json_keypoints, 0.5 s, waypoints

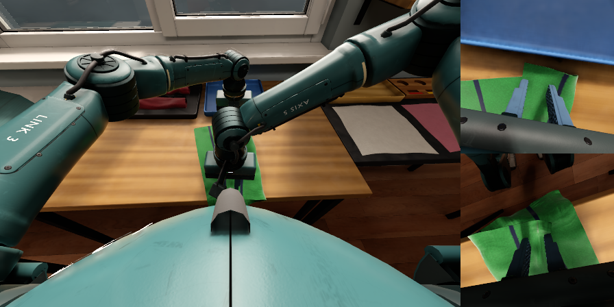R 325 0 14, 0 0 -100, 5 100 0, 22. L 577 -13 15, 6 -1 -100, -4 -100 1, 30. Base. Head 0 52. Camera 104 0 433, 62 0 -78, 0 -100 0
{"right": {"points": [324.6, 0.2, 134.1, 323.5, -20.8, 14.1, 325.6, 21.5, 14.2]}, "left": {"points": [570.0, -11.7, 134.6, 576.3, -37.7, 15.0, 578.3, 12.3, 14.6]}, "base": [0.0, 0.0, 0.000], "head": [0.001, 0.902]}

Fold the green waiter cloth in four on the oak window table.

{"right": {"points": [324.3, 0.5, 131.2, 323.7, -13.9, 11.3, 325.0, 12.7, 11.1]}, "left": {"points": [570.2, -11.3, 130.6, 576.3, -33.7, 11.0, 578.1, 8.3, 10.7]}}
